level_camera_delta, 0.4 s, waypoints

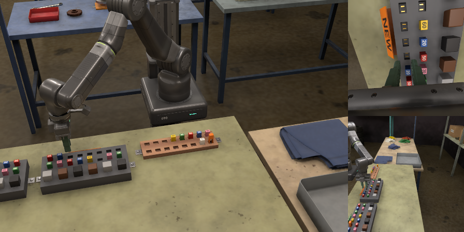R -373 881 1007, 1 100 0, 23 0 -97, 21. Base. Camera 971, 0 60 80, 100 0 0

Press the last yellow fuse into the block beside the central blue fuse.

R643494545500500500500
